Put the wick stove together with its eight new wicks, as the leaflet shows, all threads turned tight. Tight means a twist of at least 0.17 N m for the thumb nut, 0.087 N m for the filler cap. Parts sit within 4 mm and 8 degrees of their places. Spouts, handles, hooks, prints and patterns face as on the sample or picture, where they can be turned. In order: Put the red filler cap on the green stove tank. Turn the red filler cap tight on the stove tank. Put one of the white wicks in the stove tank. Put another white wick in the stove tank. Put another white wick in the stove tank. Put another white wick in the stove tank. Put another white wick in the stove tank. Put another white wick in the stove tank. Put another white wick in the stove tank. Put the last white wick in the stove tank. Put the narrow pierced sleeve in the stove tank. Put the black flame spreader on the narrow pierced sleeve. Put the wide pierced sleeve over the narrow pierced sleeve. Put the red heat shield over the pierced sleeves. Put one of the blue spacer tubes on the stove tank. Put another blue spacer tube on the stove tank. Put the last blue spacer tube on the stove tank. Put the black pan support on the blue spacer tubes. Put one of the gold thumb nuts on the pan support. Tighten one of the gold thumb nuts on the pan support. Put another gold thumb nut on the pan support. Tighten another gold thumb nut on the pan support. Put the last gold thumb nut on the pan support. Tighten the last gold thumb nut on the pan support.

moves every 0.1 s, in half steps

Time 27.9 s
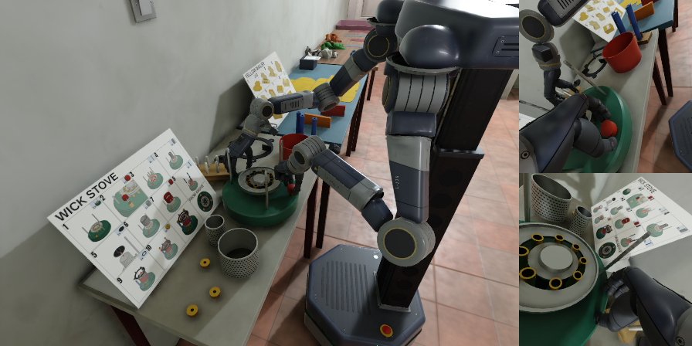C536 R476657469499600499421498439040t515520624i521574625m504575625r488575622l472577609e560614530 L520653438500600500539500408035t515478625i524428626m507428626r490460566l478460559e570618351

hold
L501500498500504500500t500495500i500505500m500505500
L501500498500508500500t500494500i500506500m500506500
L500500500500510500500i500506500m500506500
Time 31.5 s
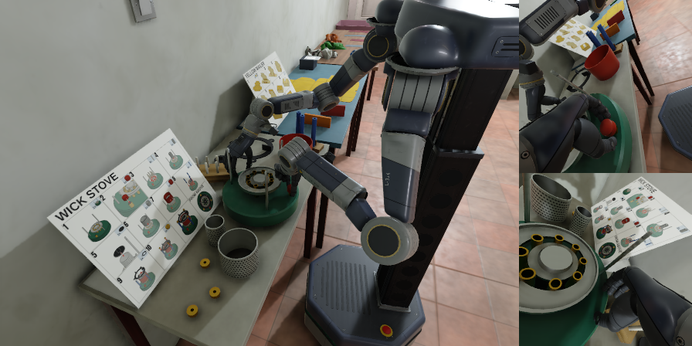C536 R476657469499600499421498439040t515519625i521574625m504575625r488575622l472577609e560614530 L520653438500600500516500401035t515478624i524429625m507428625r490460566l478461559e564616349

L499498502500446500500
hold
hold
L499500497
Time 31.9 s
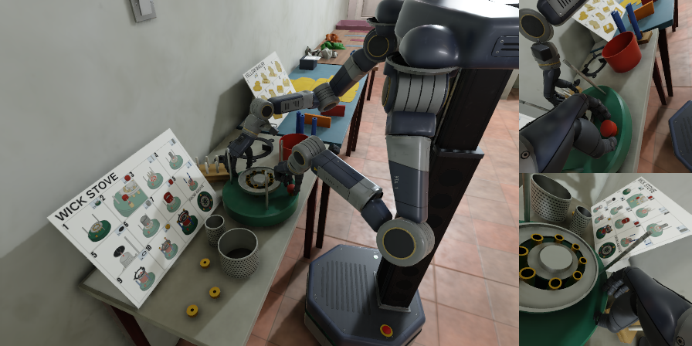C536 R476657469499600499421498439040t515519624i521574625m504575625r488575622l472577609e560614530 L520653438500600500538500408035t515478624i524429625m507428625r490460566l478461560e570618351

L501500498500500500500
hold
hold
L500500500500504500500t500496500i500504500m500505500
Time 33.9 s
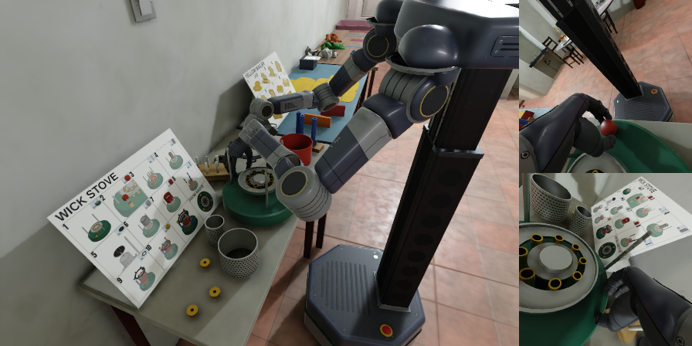C536 R476657469499600499421498439040t515519625i521574625m504575625r488575622l472577609e560614530 L520653438500600500401500488025t515474624i524434626m506434625r490459557l479460552e518598368

Lt501491498r500499499l500499499
hold
hold
L500498500500500500500r500498499l500499500
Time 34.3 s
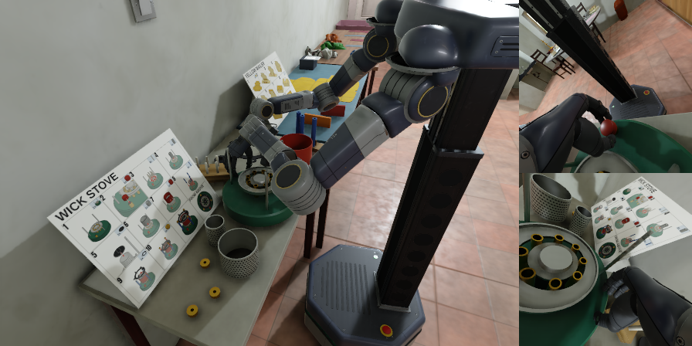C536 R476657469499600499421498439040t515519624i521574625m504575625r488575622l472577609e560614530 L520653438500600500400500495025t515474624i524434626m506434625r490459556l478459551e517597370

Lt500493499i499504499m500503499r500499500
L501498498500494500500t500498500i500501500m500501500
L501498498500488500500t500501500i500499500m500499500r500501500l500501500
L500500500500486500500t500502500i500498500m500498500r500501500
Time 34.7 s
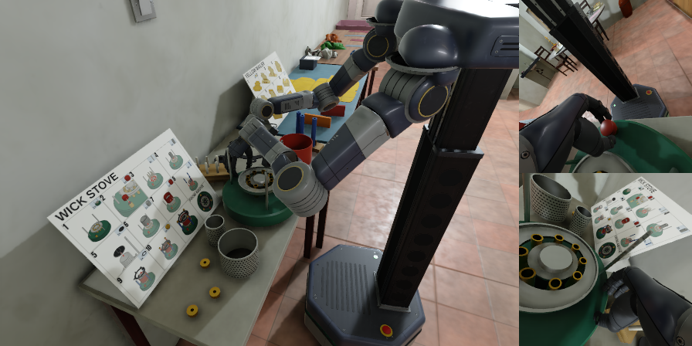C536 R476657469499600499421498439040t515519624i521574625m504575625r488575622l472577609e560614530 L520653438500600500400500491027t514475624i524433626m506433626r490458556l478458551e518598369

L502500501500480500500t501503500i500497500m500497500
L502500501499452502500t501503500i500497500m500497500e530516462
L502500501499422502500t500502500i500496500m500497500r500500502l501500501
L501500498502410501500t500501500r500502503l501502503
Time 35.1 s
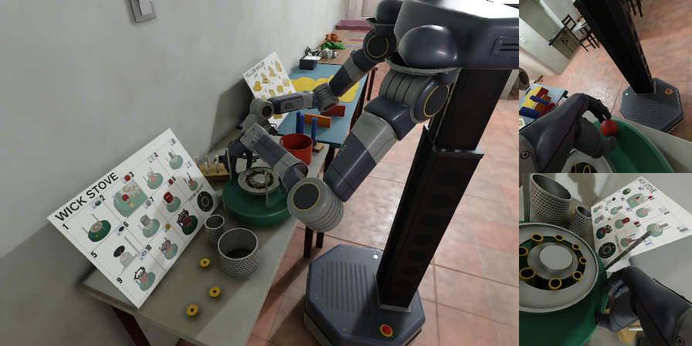C536 R476657469499600499421498439040t515519624i521574625m504575625r488575622l472577609e560614530 L520653438500600500415499448034t515478624i524429626m506429626r490459558l478459552e525602361

L501500498502408501500r500501506l501501505e587536442
L502500501500406500500r500500504
L501500503500406500500r500500503l500500502
L502498501500406500500i500501500r500500502l500500502
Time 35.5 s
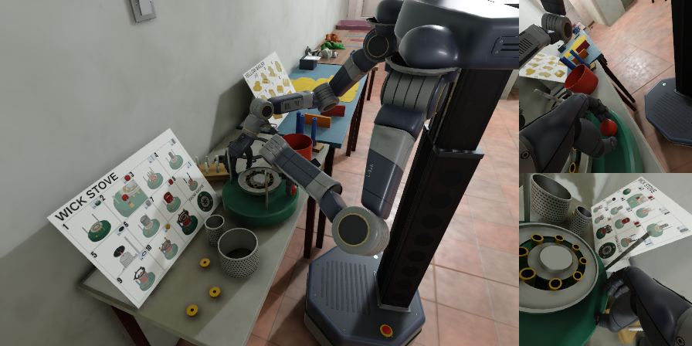C536 R476657469499600499421498439040t515519624i521574625m504575625r488575622l472577609e560614530 L520653438499600500471500404035t515478624i524428626m506428626r490460563l479461556e546611350

Rt500499500 L502498501500406500500r500500502
L502500501500406500500r500500502l500500502
L500500500500414500500r500500502l500500502
L497498501500446500500
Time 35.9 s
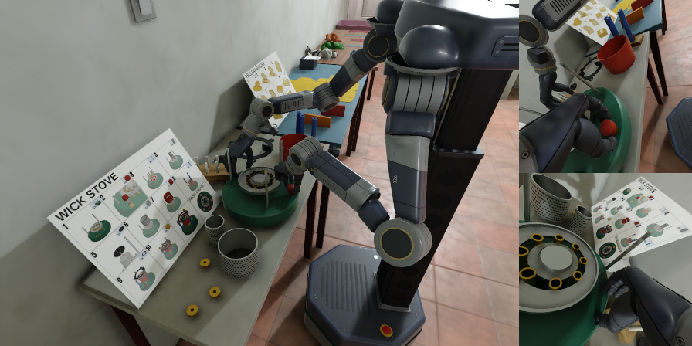C536 R476657469499600499421498439040t515519624i521574625m504575625r488575622l472577609e560614530 L520653438500600500535501407035t515478624i524428626m506428626r490460565l478461559e568617350

hold
hold
hold
L501500498500504500500t500496500i500506500m500505500
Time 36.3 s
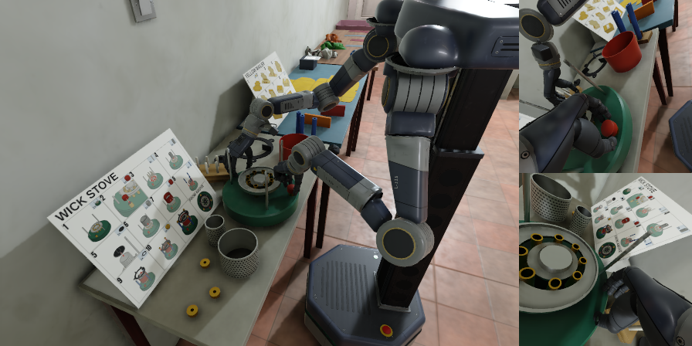C536 R476657469499600499421498439040t515519624i521574625m504575625r488575622l472577609e560614530 L520653438500600500539500408035t515478624i524428626m506428626r490460566l478461559e570618351

L503500499500508500500t500495500i500507500m500506500
L502500501500510500500t500495500m500506500
Rt500500501 L500500500500510500500t500499499m500501499
L500500500500508500500t500494499i499504499m500502499r500500499l501500499
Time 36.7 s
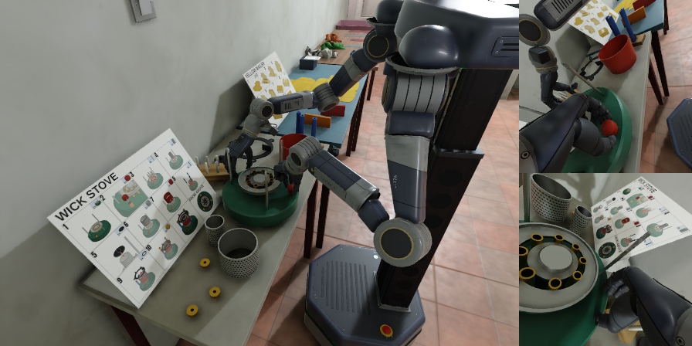C536 R476657469499600499421498439040t515519624i521574625m504575625r488575622l472577609e560614530 L520653438500600500532500405027t515476624i524434626m506433625r490460566l478461559e568617350

L502502501500514500500t501490498i499506498m500504498r500500497l501500497
Rt499500501 L503502499498546499500
L501502498498578499500t501489497i499506498m500505498r500500497l501500497
L500502500500592500500t501490498i499507498r500500497
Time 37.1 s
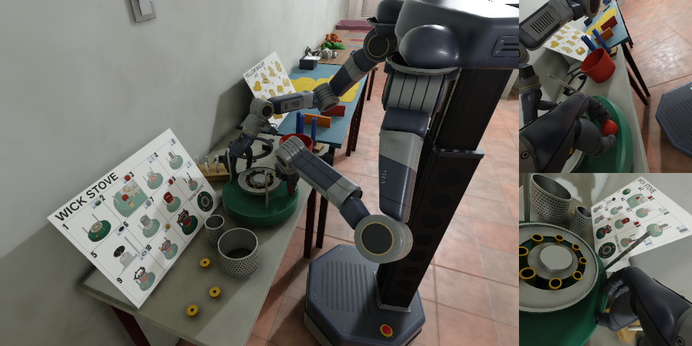C536 R476657469499600499421498439040t515520625i521574625m504575625r488575622l472577609e560614530 L520653438500600499490499401025t515474624i524434625m506433625r491460562l479461556e557614348

L500500500500594500500l500500498
L500500500500594500500r500500497l500500498
L500500500500594500500
Rt500499499 L500500500500594500500m500505499r499499497l500499498
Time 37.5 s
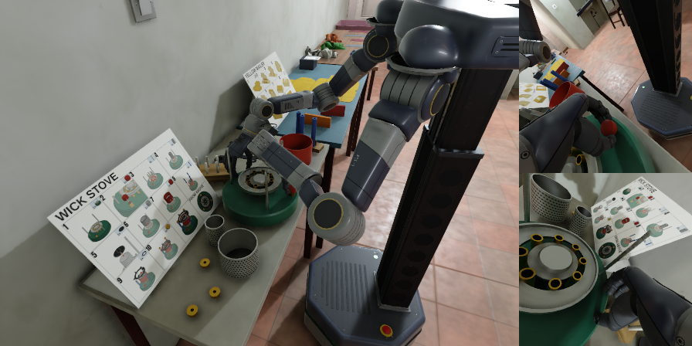C536 R476657469499600499421498439040t515519625i521574625m504575625r488575622l472577609e560614530 L520653438500600500426499433025t515474624i524434625m506433625r491460559l479460553e534606354

L500500500500594500500
L500500500500594500500
L500502500500586500500r500499499l500499499e436464565
Rt499500501 L500500500500552500500
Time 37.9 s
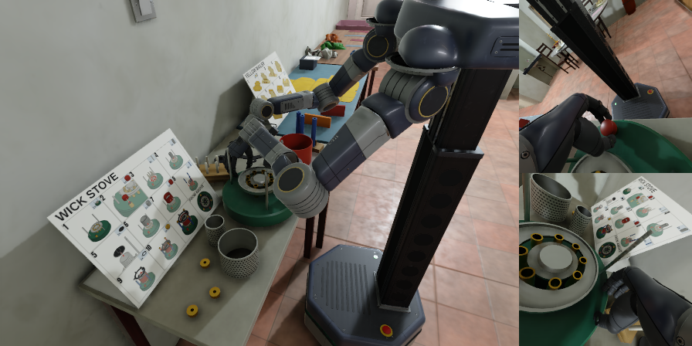C536 R476657469499600499421498439040t515519624i521574625m504575625r488575622l472577609e560614530 L520653438500600500400500492025t515474624i524434625m506433625r490459557l478459552e518598368

L500500500500518500500
Lr500499499l500499499
hold
hold
hold
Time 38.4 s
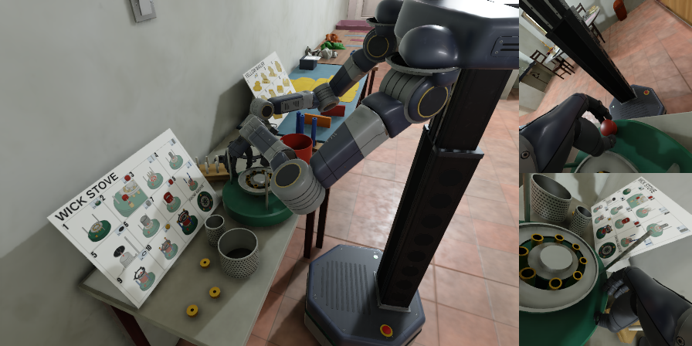C536 R476657469499600499421498439040t515519624i521574625m504575625r488575622l472577609e560614530 L520653438500600500400500496025t515474624i524434625m506433625r490458556l478458551e516597370

L500500500500494500500t501495499i499503499m500503499
L500500500500488500500t499500500i500501500m500501500
L500500500500486500500t500502500i500499500m500498500
L500500500500480500500t500503500i500497500m500497500
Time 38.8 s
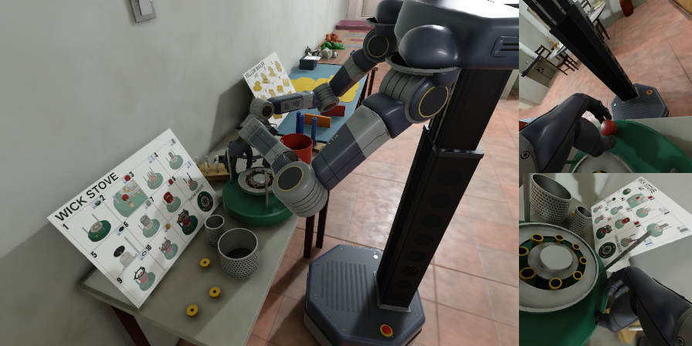C536 R476657469499600499421498439040t515520624i521574625m504575625r488575622l472577609e560614530 L520653438500600500401500489028t515475624i524433626m506432626r490458556l478458551e518598368

L500500500500452500500t500504500i500496500m500496500
L502500501500422500500t500502500e558528441
L503500499500408500500i500497500m500498500r500501502l500501501
L503500499500406500500r500501504l501502505
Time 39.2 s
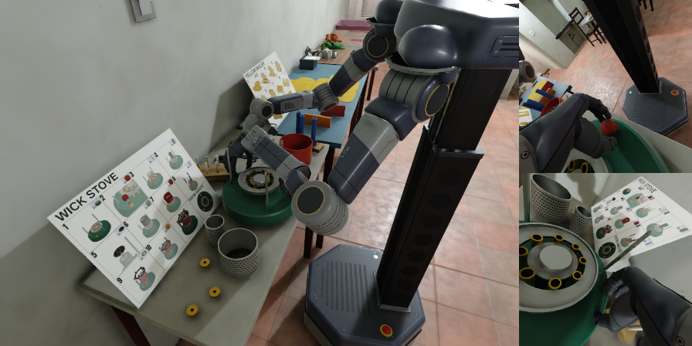C536 R476657469499600499421498439040t515519624i521574625m504575625r488575622l472577609e560614530 L520653438500600500420500440034t515478624i524429626m506428626r490458556l478458551e529604357

L502500501500406500500r500503504l500501503e595536451
L502500501500406500500r500501506l501502505
L502500501500408500500
L502500501500408500500l501501504
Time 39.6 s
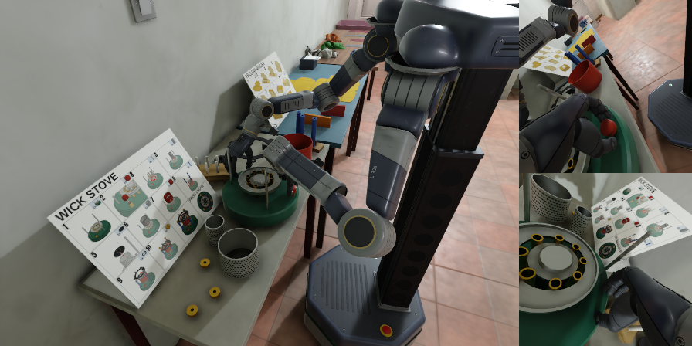C536 R476657469499600499421498439040t515519624i521574625m504575625r488575622l472577609e560614530 L520654438500600500471500404035t515478624i524428626m506428626r490461562l479460556e552612349

L500500500500406500500r500500502l500500502
L500498500500412500500r500500502l500500502
L499498502500446500500
hold
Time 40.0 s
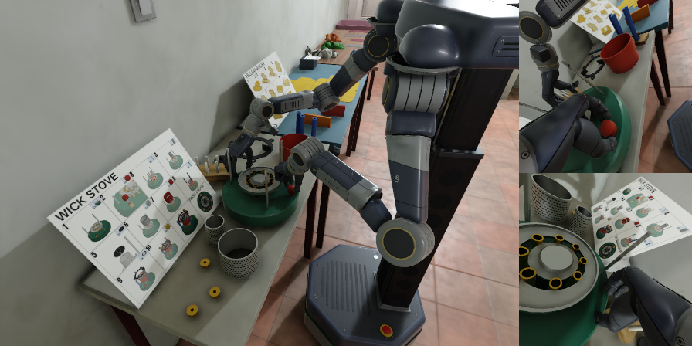C536 R476657469499600499421498439039t515520624i521574625m504575625r488575622l472577609e560614530 L520653438500600501538501407035t515478624i524428626m506428626r490460565l479461559e570617350

hold
L499500497
Rt500499500
Lt500496500i499505500m500505500
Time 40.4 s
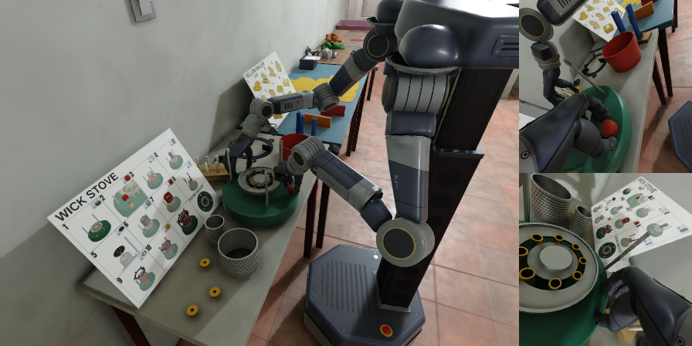C536 R476657469499600499421498439040t515519624i521574625m504575625r488575622l472577609e560614530 L520653438500600500538500408035t515478624i524428626m506428626r490460566l479461560e569617350

L502500501500504500500t500495500i499506500m500506500
Rt500500501 L502500501500506500500t500495500i500506500m500506500
L500500500500508500500t500499500i500501500m500501500
L500500500500510500500t501495499i500502499m500502499l500500499
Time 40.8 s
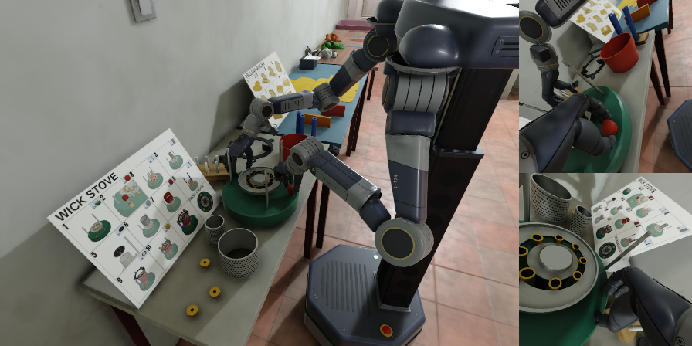C536 R476657469499600499421498439040t515519624i521574625m504575625r488575622l472577609e560614530 L520653438500600500534500406027t515475625i524433626m506433626r490460566l479461560e568617350

L502500501500510500500t501491498i499504499m500504498r500500497l500500497
L500500500500516500500t501490498i499505499l501500497
L503502499498550499500t500490498i499506499m500505499r500500497e449486493
L503502499497586501500r500500497l501499497
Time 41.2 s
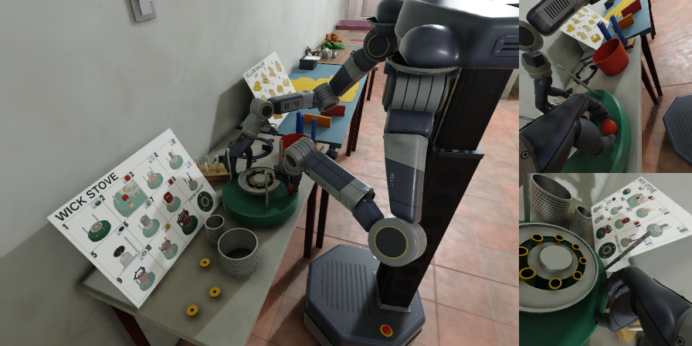C536 R476657469499600499421498439040t515520625i521574625m504575625r488575622l472577609e560614530 L520653438500600500514500401025t515473624i523433626m506433625r490460563l479461557e562615348

L500500500500600500500m500506498
L500500500501604498500r500500497l500500498
L500500500500604500500r500500497l500500498
L500500500500604500500
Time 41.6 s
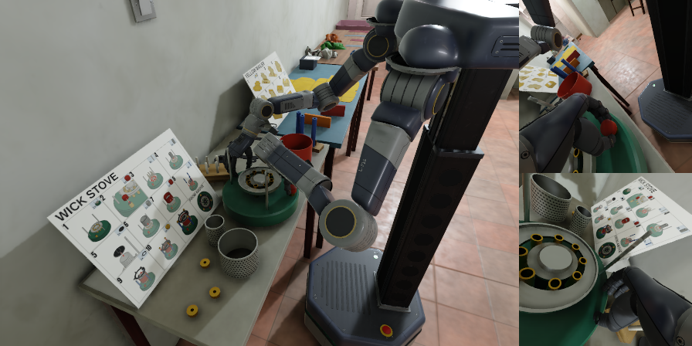C536 R476657469499600499421499439040t515519625i521574625m504575625r488575622l472577609e560614530 L520653438500600500440500420025t515473624i523433626m506434625r491460559l479460554e537606352

Rt499500500 L500500500500604500500
L500498500500596500500r499499499l500499498e417458564
L500498500500558500500
Rt499499500 L502498501500520500500
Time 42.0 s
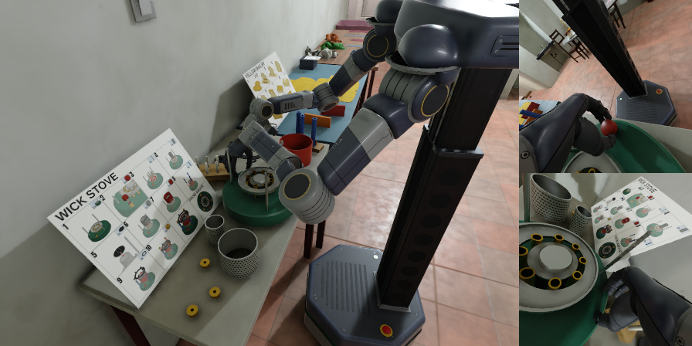C536 R476657469499600499421498439040t515519624i521574625m504575625r488575622l472577609e560614530 L520653438500600500404500471025t515474624i523433626m506434625r490460558l479460552e520599365

Lr500499499l500499499
hold
hold
Lr500498499
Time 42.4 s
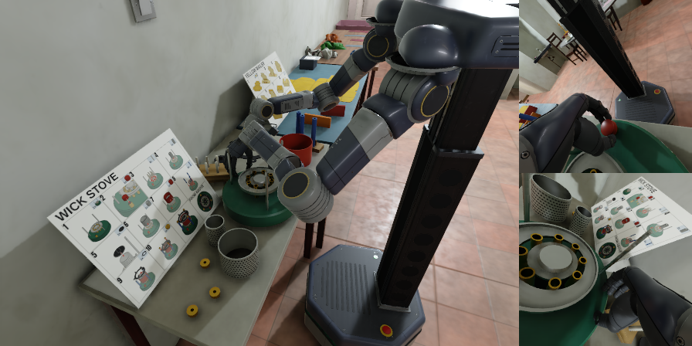C536 R476657469499600499421498439040t516520624i521574625m504575625r488575622l472577609e560614530 L520653438500600500403500475025t515474624i523433626m507434625r490459557l478458551e520599365

hold
L499498502
Rt498498500
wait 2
L499498502500508500500t500484495i499509497m499507497l500500501
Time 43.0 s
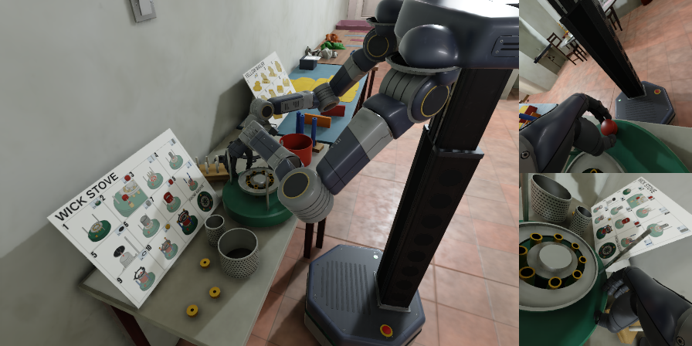C536 R476657469499600499421498439039t516521624i521574625m504575625r488575622l472577609e560614530 L520653438500600500403500475025t516473624i524433626m507434625r490457556l478458551e520599365

Rt497497501 L499498502500516500500t500478493i499512496m499510496
L499496502501526503500m499511496
L499496502501530503500t500478493i498513496m500512496
L499498502500520500500
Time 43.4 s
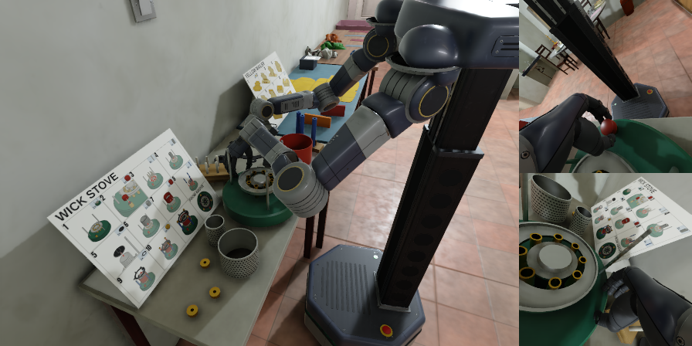C536 R476657469499600499421498439039t516521624i521574625m504575625r488575622l472577609e560614530 L520653438500600500400500492023t515472624i524434625m506434625r490457556l478458551e517597369

hold
Rt497496500
hold
Lt500483495i499510497m500509496
L499496502499494502500t500494499i500503499m500503499
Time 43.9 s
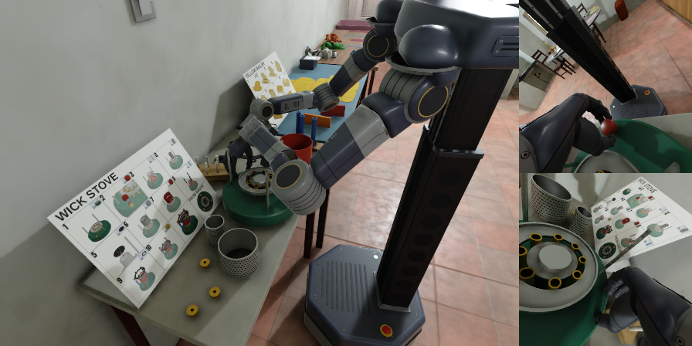C536 R476657469499600499421498439039t515520624i521574625m504575625r488575622l472577609e560614530 L520653438500600500400500495023t515472624i524434625m506434626r490457556l478458551e517597370

Rt496496501 L499496502499490502500t500501500i500499500m500499500
L499498502500488500500t500502500i499498500m500498500
L499498502500480500500t500503500i499497500m500497500
L500498500500452500500t500504500i500497500m500497500e528514462
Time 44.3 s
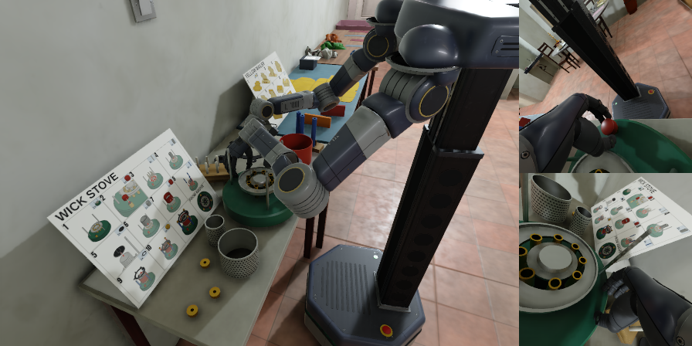C536 R476657469499600499421498439039t515520624i521574625m504575625r488575622l472577609e560614530 L520653438500600500401500484029t515475624i524430626m506431626r490457556l478458551e519598367

L502500501500422500500i500497500m500496500r500502504l501502502
L503500499500408500500m500498500r500501504l500501503
L503500499500406500500i499500500r500502507l501502506e586536441
L502500501500406500500m500500499
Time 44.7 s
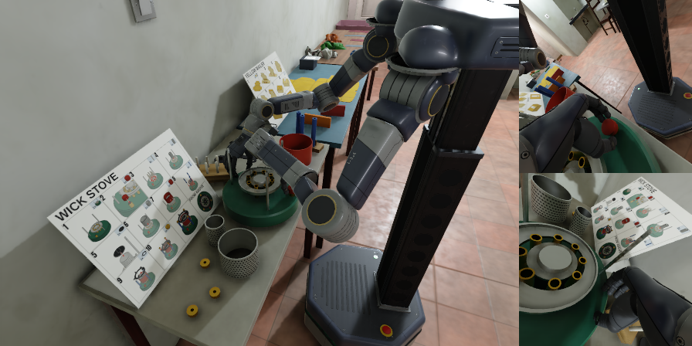C536 R476657469499600499421498439040t515519624i521574625m504575625r488575622l472577609e560614530 L520653438500600500426500433035t515478624i524427626m506428626r490459560l478460554e534605354

L501500503500408500500i500501500r500500503l500500503
L501498503500408500500r500500502l500500502
Rt496497501 L502500501500406500500r500500502
L502500501498406499500
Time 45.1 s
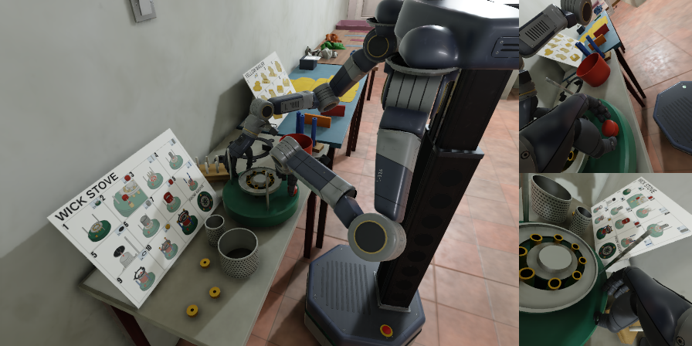C536 R476657469499600499421498439040t515519624i521574625m504575625r488575622l472577609e560614530 L520653438500600500497500400035t515478624i524428626m506428625r490459565l478461559e557614348

L499498502498412499500
L497498501500446500500
Rt496497500
hold
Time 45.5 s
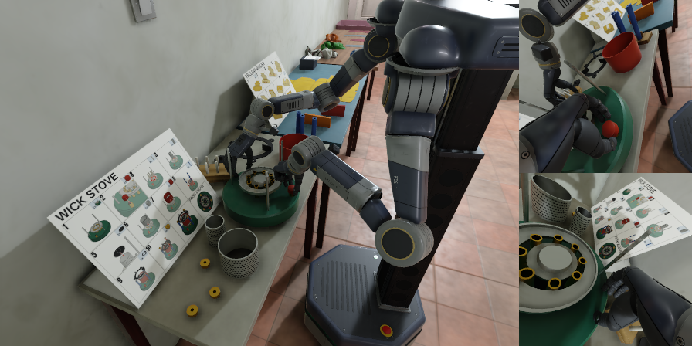C536 R476657469499600499421498439040t515520625i521574625m504575625r488575622l472577609e560614530 L520653438500600500538500408036t515479625i524428626m507428625r490459565l478461559e569618350

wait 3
L500502500
Lm499500501
hold
L502502501500498500500
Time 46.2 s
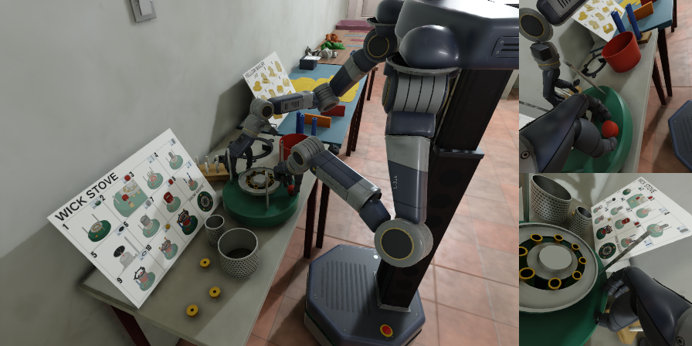C536 R476657469499600499421498439040t515520625i521574625m504575625r488575622l472577609e560614530 L520653438500600500538500407036t515479624i524428626m506428626r490459565l478461559e568617350

Lm500501500
Rt496496500 L500500500500500500500t500495500i500505500m500506500
L501498498500504500500i500506500
L503500499500508500500t500499500i500506500m500506500
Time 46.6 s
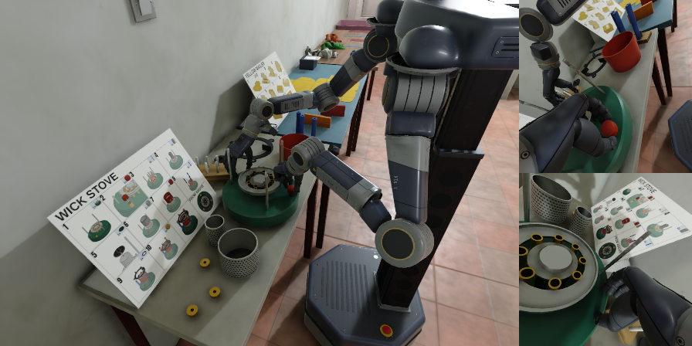C536 R476657469499600499421498439040t515519624i521574625m504575625r488575622l472577609e560614530 L520653438500600500538500408031t515477625i524431626m506431626r490459565l478461559e568617349

L502500501500508500500t500497499i500501499m500501499
Rt497497500 L502500501500508500500t500492498i499502499m500502498r500500498l501500499
L502500501500510500500t501489498i499503499m500502498r500500497l501500497
L502498501500516500500m500503499
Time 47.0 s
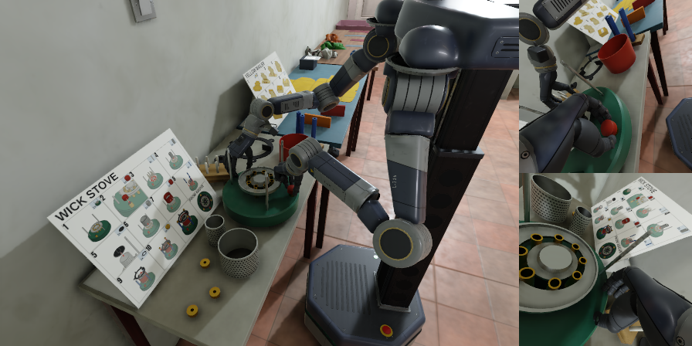C536 R476657469499600499421498439040t515519624i521574625m504575625r488575622l472577609e560614530 L520653437500600500531500405026t515475624i523433625m506434625r490459564l479461558e567616348

L502500501498550499500i500505499m500504499r500500497l501500497
L502502501497586501500t500491498i500506499m500505499r500500497e408468494
L499500502500600500500l500500498
Rt496498500 L499500502501604498500r500500497l500500498
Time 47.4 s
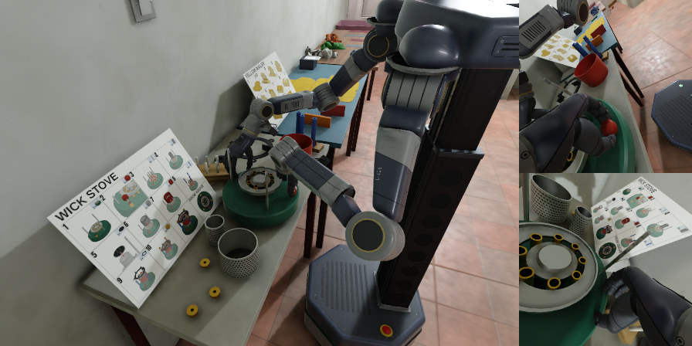C536 R476657469499600499421498439041t516518624i521574625m504575625r488575622l472577609e560614530 L520653437500600499476499403025t516474624i524434625m506434625r490460560l479461555e549610348

L501500503502604501500
L501498503502604501500r500499497l500499498
Rt496499501 L501498503500604500500
L501500503500596500500e415460568
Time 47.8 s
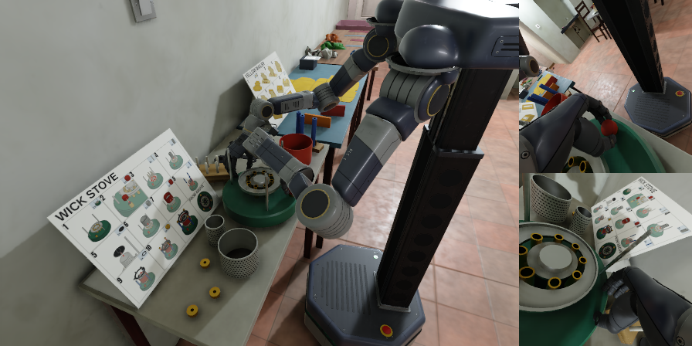C536 R476657469499600499421498439040t516519624i521574625m504575625r488575622l472577609e560614530 L520653437500600500413500450025t516474624i524434626m506434625r491459557l479460552e526601359

L501498503500560500500r499499499l500499499
hold
hold
Lr500498499l500499499
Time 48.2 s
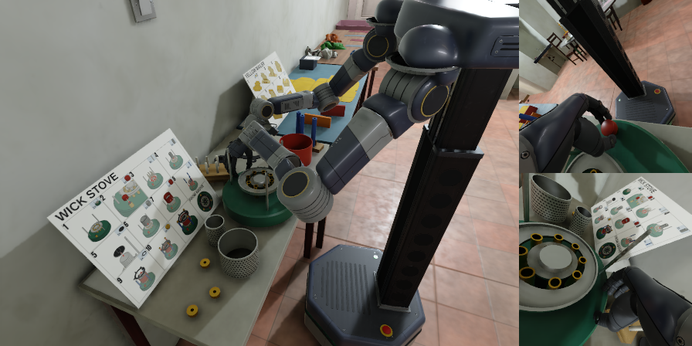C536 R476657469499600499421498439039t515520624i521574625m504575625r488575622l472577609e560614530 L520653438500600500403500475025t516474624i524434626m506434625r490458556l478459551e520598364

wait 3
Rt497497500
hold
hold
L502498501500494500500t500495499i499503499m500502499
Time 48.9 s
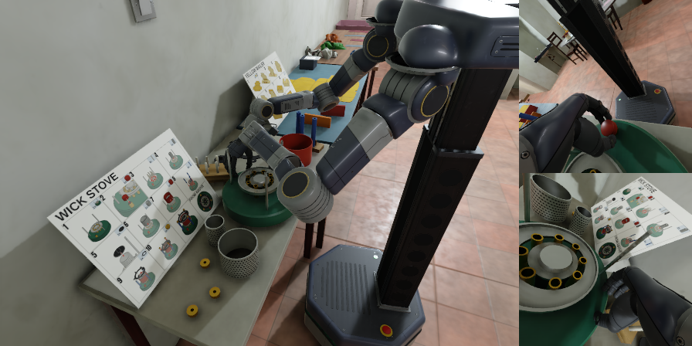C536 R476657469499600499421498439040t515520624i521574625m504575625r488575622l472577609e560614530 L520653438500600500403500474025t515474624i524434626m506434625r490457556l478458550e520598364

L502498501500490500500t501500500i500499500m500501500
L502498501500488500500t500501500i500498500m500498500
L502498501500480500500t500502500i500497500m500497500
L503498499500448500500t500503500i500496500m500496500
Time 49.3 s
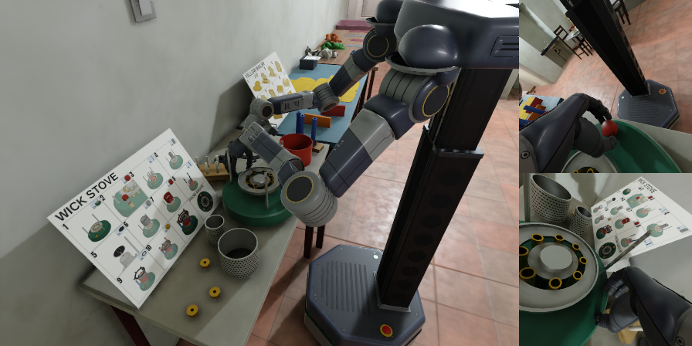C536 R476657469499600499421498439040t515519624i521574625m504575625r488575622l472577609e560614530 L520653438500600500407500464030t515477624i524432626m506432625r490457556l478458550e522600362

L501500498500414500500e574532439
L501500498500398500500i500497500m500497500r500501501l500501501
Rt498498501 L502500501500396500500t501500500r500501502l501503503
L501500503499396502500t500499500r500502506l500501504
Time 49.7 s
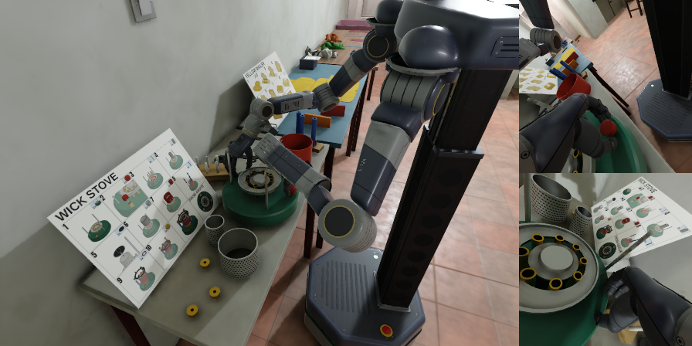C536 R476657469499600499421498439040t514519624i521574625m504575625r488575622l472577609e560614530 L520653437500600500455500411036t515479624i524428626m506428626r490457557l478460552e542608349

Rt499498501 L502500501500396500500r500501504l500501503
L502500501500396500500r500503504l501501505
L499498502500404500500i500501500r500502504l501501504
Rt500498500 L499496502500442500500l501500504
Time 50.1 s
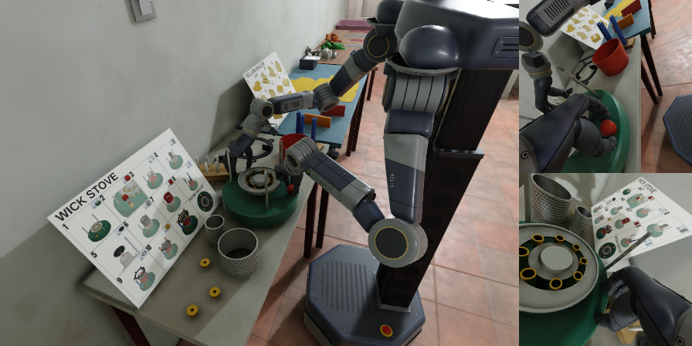C536 R476657469499600499421498439040t514520625i521574625m504575625r488575622l472577609e560614530 L520653437500600500530500405035t515478624i524428626m506428626r490461563l479461557e567616348

L498498499500480500500
Rt500497500 Lr500499502
hold
hold
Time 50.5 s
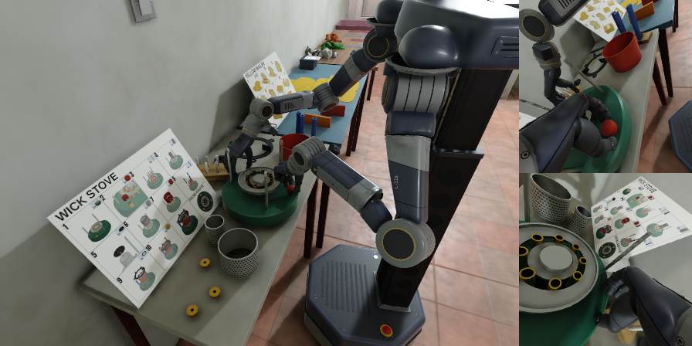C536 R476657469499600499421498439040t515519624i521574625m504575625r488575622l472577609e560614530 L520653438500600501539501408035t515478624i524429626m506428626r490460565l479461559e569617349

L502500501
hold
L502502501
Rt500499501
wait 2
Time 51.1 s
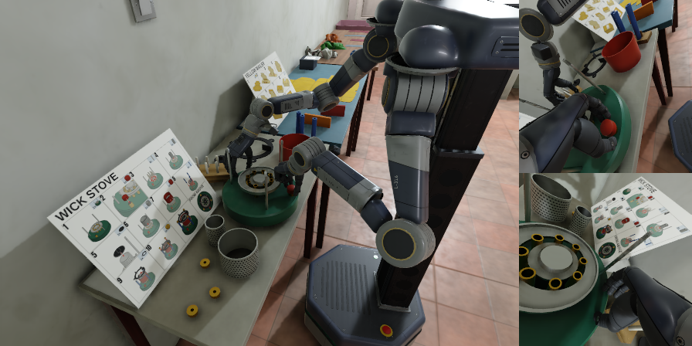C536 R476657469499600499421498439040t515519624i521574625m504575625r488575622l472577609e560614530 L520653437500600500538500408035t515478624i524429626m506428626r490460566l479461559e569617349

L499500502500504500500t500495500i500506500m500506500
L499498502500508500500
L499498502500508500500t500495500i500506500m500506500
L500500500500508500500t500498499i500501499m500501499
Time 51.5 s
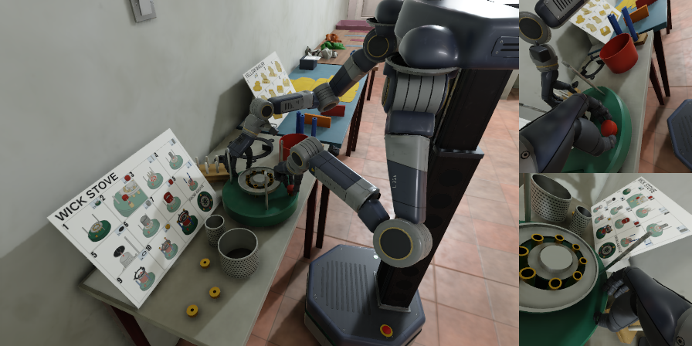C536 R476657469499600499421498439040t515519625i521574625m504575625r488575622l472577609e560614530 L520653438500600500534500406027t515475625i524434626m506433626r490460566l479461559e567616348

Rt500499500 L500500500500510500500t500494498i499503499m500503498r500500499l500500499
L500500500500516500500t501489498i499505499m500505498r500500497l500500497
L502502501498550499500t500490498i499505499
L502502501497586501500t500490498i499505499r500500497l501500497
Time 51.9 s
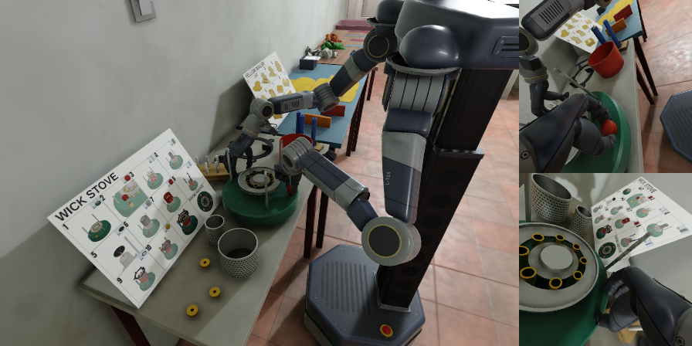C536 R476657469499600499421498439040t515519624i521574625m504575625r488575622l472577609e560614530 L520653438500600499505499400025t515474624i524434625m506433625r490460563l479461557e560614347

L500500500500600500500r500500497
L500500500501604498500r500500497l501499498
L499500502500604500500
L501500503502604501500r500500497l500500498
